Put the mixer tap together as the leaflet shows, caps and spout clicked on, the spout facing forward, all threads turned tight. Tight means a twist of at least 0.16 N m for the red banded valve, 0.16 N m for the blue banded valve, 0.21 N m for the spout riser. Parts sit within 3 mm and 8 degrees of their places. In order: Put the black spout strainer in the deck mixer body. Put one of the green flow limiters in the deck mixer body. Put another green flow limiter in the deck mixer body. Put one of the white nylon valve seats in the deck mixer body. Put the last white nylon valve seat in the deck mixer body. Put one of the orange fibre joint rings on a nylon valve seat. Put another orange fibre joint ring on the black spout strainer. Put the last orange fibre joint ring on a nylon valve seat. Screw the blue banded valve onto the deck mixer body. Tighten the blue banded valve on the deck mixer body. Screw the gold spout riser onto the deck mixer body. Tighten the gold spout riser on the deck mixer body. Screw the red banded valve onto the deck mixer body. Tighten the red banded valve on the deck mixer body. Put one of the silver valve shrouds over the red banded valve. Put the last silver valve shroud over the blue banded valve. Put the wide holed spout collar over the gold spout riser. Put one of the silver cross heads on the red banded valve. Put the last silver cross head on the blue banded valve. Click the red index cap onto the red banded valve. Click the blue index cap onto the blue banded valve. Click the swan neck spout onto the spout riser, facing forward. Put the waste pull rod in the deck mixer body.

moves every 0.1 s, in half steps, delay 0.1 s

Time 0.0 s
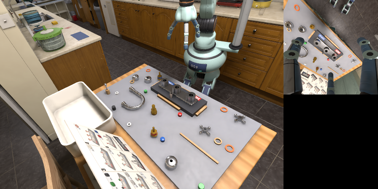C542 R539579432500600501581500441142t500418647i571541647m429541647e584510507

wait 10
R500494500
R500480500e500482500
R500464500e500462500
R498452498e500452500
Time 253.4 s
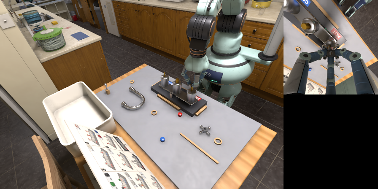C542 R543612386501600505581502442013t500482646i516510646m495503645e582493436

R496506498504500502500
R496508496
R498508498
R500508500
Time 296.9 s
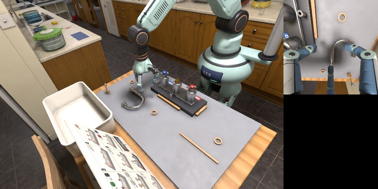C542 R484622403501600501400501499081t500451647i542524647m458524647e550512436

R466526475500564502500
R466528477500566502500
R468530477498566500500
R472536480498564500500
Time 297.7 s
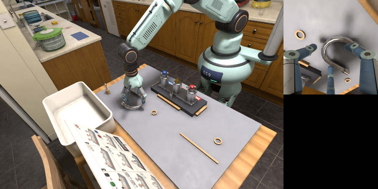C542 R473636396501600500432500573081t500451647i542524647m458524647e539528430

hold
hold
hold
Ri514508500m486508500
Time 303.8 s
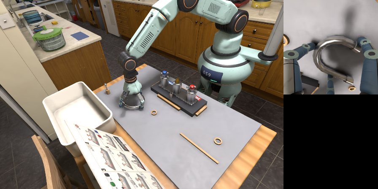C542 R471645400500600501434500575128t500447647i571539646m428539646e536534430

R520466496514462488500
R536460497520448482500
R550458497524442478500
R558458499526440478500
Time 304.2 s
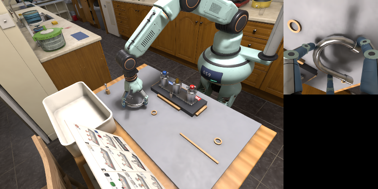C542 R477638400508599514414500551128t500446647i571539646m428539646e539533426

R562456499526440476500
R562454501526442476500
R564452503526442474500
R566452505528444474500
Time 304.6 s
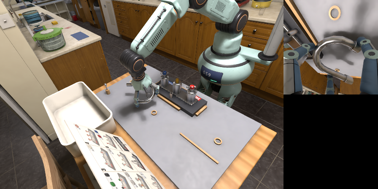C542 R491628400513592538401511508128t500446647i571539646m428539646e546528420

R566452505530444475500
R568452505530444475500
R568450507530444473500
R566452509532446473500
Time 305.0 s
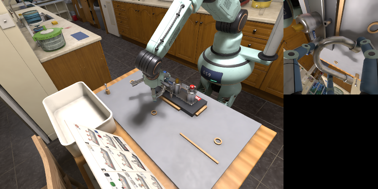C542 R505617402509579561410532471128t500446647i571539646m428539646e555523415

R566452509534448473500
R566452509536448473500
R564452509536448473500
R564452511538450473500
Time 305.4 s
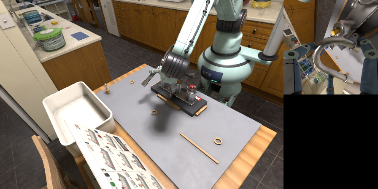C542 R519606405494560580436559451128t500446647i571539646m428539646e566517411

R560456513540452475500
R560456513544452475500
R558458511546454477500
R554460511546458479500
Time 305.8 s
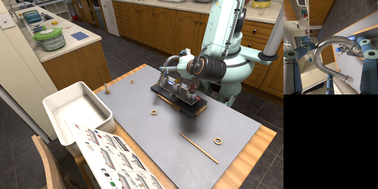C542 R531596407472537589469584455128t500447647i571539646m428539646e578512408

R552464513548460479500
R546468513550460481500
R538476511552460485500
R528486508548466489500
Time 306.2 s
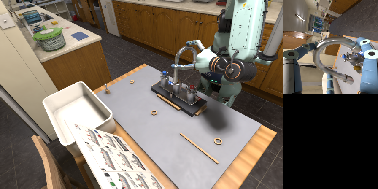C542 R541587409448511584494598484128t500447647i571539646m428539646e588511406

R514494504530480493500
hold
hold
R500500500
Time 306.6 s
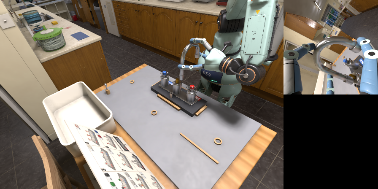C542 R544586410437499578500600502128t500447647i571539646m428539646e590511404

hold
R498500504
R494500508
R492502508
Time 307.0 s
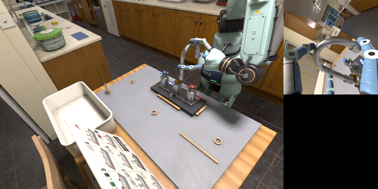C542 R543586410437499578500600502128t500447647i571539646m428539646e590511404

R492502508502502502500
R492502508
R492502508500500500500
R494500508
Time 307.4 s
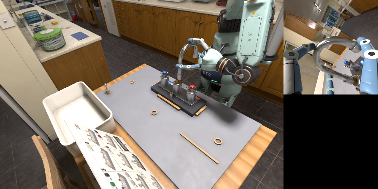C542 R542586412438498579499600502128t500447647i571539646m428539646e589512404

R494500508
R494504508
R498508504
R500508500
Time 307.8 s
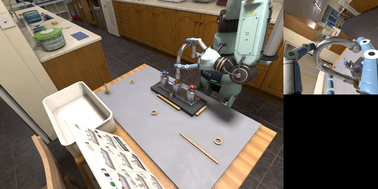C542 R540587414438498578499600502128t500447647i571539646m428539646e588512404

R500506500
R500506500
R500506500
R500506500
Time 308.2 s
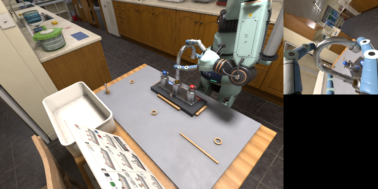C542 R540589414438498578499600502128t500446647i571539646m428538646e587513403

R500508500
R498510500
R498512500
R502510500
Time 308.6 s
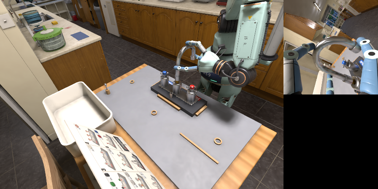C542 R540591414438498578499600502128t500446647i571539646m427538646e587514402

R502508500
R500508500
R500508500
R500508500
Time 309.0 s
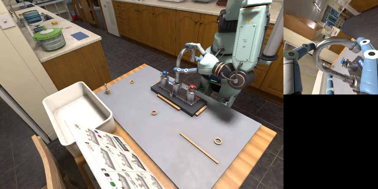C542 R540593414438498578499600502128t500446647i571539646m427538646e587516401

R502510500
R502510500
R500510500
R498510498
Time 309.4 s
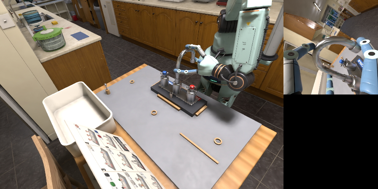C542 R540594414438497578499600502128t500445647i570539646m427536647e586517400

R500498498
Ri484497504m515500504
Ri484496504m516499504
Rm516497505
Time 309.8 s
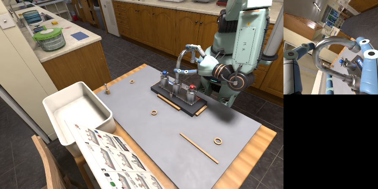C542 R540594414438498578499600502128t500445647i570538646m427537647e587517400

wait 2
R498500500m492505496
Rm485509490
Rm484510490
Rt500507500i488497503m486509490
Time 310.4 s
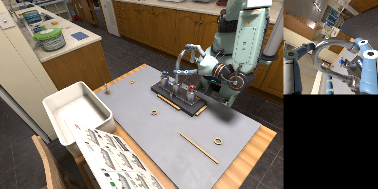C542 R541594414438498578499600502137t500445647i567537647m412546638e587517400

Rm497502498
Rm503498502
Rm503498502
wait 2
R496510496
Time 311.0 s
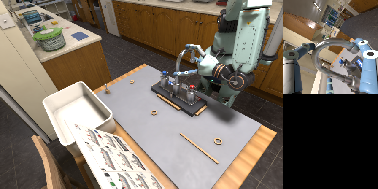C542 R541594414438498578500600503137t500446647i566538647m412546638e587517400

R496516496
R496520496m502499502
R494522496i490501502
R492524496t500513500i492503501m502499501
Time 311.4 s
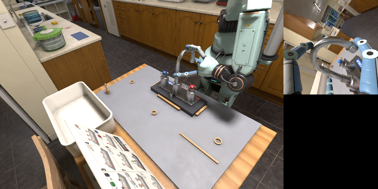C542 R541596414438497579499600503140t500438647i566534648m412545638e586519398

R490524494i489501502
hold
R494512494t500522501i492496502
hold
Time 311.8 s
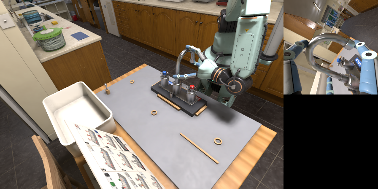C542 R540599414438497579498600502140t500430646i557535650m414544639e585521397

Ri497498501
Ri493496501
Ri491495501
R498500498500500500500i489494501
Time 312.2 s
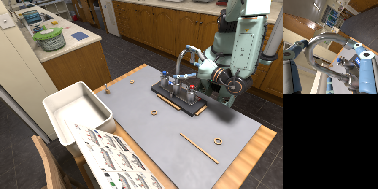C542 R540599414438497579497600502136t500429646i550534651m414545639e585521397

Ri489494501
Ri489491501
Rt500521501i492490501
hold
Rt500510501i503501500
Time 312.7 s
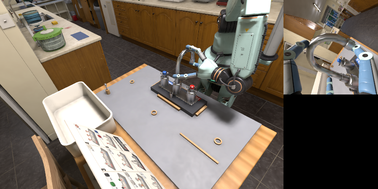C542 R540598414438497579497600501134t500431646i547535651m414545639e586520398

Rt500501500i506504500
Ri515508497
Rt500501500i518510495
hold
Ri508505497
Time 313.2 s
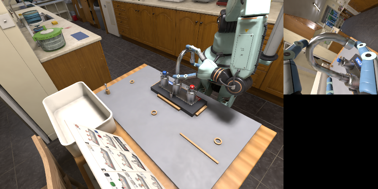C542 R540599414438497579497600502142t500428646i565545647m414545639e585520397

Ri505503499
Ri504502499
Ri504502499
Ri505503498
Ri505503498
Ri506503497
Ri505502497
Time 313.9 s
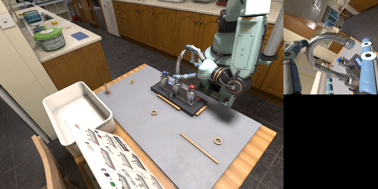C542 R540599414438497579497600502142t500428646i578552642m414545639e586520397

hold
R500492498
R500480498
R504476494
R510480486i503499498m501502500
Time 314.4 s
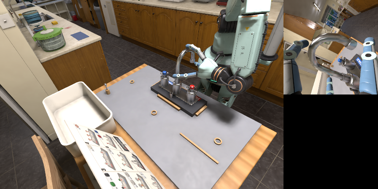C542 R540596414438497579498600502142t500430646i580553641m414545639e586518399

R516484478i507499496m502503500
R520490474i508500495
R522494472i508501495m501502500
R522496472i507502495
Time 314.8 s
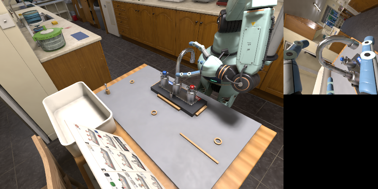C542 R544593409438497579498600502142t500431646i583550640m416547639e590518398

R514496482i507502495
R504498494i504502496
hold
Ri502501498
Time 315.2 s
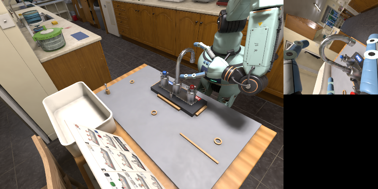C542 R546592405438497579498600502142t500431646i588551636m416548639e591518398

Rt500497501i496497503m511494506
R494504490500502498500t500503501i474484509m524487508
R482510478498506496500t500504500
R469514469492512492500t500503500i482490503m515491503
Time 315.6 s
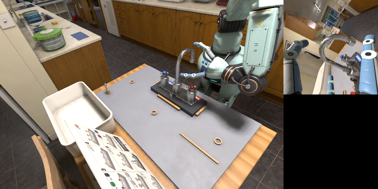C542 R545593404439498579499600501137t500431647i571541647m432539646e590520397

R455514465488516488500t500501500i491495499m511493500
R441514467484520484500t500501500i491495500m510494500
R429518469480524482500t500492500i490495500m510494500
R418518473476524480500t500489500i490494500m511494500
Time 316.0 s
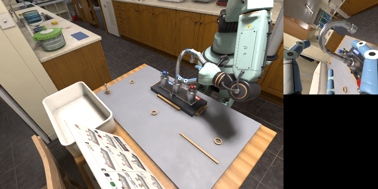C542 R535596397452512587508599491111t500434647i555532647m447530647e580524397

R412516480474524480500i490494500m510494500
R412512490472524484500i490494500m510494500
R410512496470522483500i490494500m510494500
R412512504468520485500i490494500m510494500
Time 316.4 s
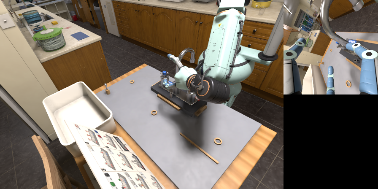C542 R516600394473535590518593469100t500423647i543525647m459523647e567529400

R410510510466520487500i489494500m511494500
R412510516466518491500i489494500m511494500
R414510523466516493500i489494500m511494500
R416510527466514495500i489494500m510494500
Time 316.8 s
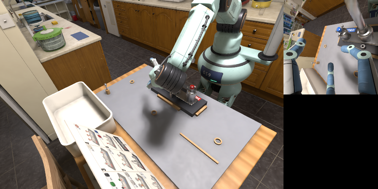C542 R497603397490559580519580444081t500423647i530518647m472516647e554532407

R417512531468512497500i495497500m505497500
R417512533470512501500i495497500m504498500
R419514535470512503500t500516500i494496497m506497497
R423516537470510505500t500512500i498499500m501499500
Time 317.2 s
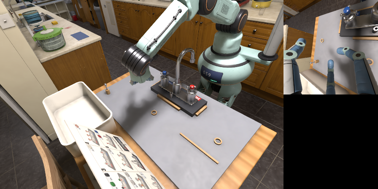C542 R479607403499576565513564425068t500423647i522513647m479512647e544535416

R421518539472508508500t500519499i499499500
R423518537474506508500t500517499
R423520537474506510500t500516499
R423524537474506512500t500512500
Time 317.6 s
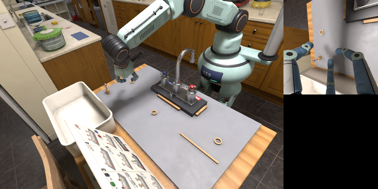C542 R462611411498588548505548412049t500448647i520511646m480511647e536538425

R423526537476506514500t500512500
R427526535478506516500t500512500
R429530535480504516500t500512500
R433530531482504516500t500512500
